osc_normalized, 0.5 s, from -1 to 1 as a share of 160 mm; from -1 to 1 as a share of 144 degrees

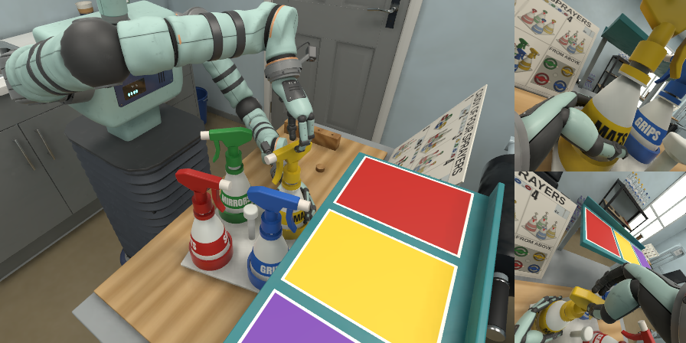R 575 -27 267, -1 0 -100, 81 -59 -1, 18, tips 11 23 103, 20 51 104, 5 58 104. L 573 -39 70, 21 -95 -24, -98 -21 -1, 73, tips 18 2 104, 23 -86 105, 7 -82 105. Base. Camera 793 -462 607, -44 61 -66, 82 57 -2

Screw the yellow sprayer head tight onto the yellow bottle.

[-0.024, -0.007, 0.078, 0.003, -0.002, 0.444, -0.35, 0.004, -0.114, 0.005, 0.005, 0.154, 0.012, 0.002, 0.098, 0.007, -0.001, -0.002, 0.000, 0.000, 0.000, 0.000, -0.42, 0.000, 0.000, 0.000, 0.000, 0.000, 0.000, 0.000, 0.000, 0.000, 0.000, 0.000, 0.000]
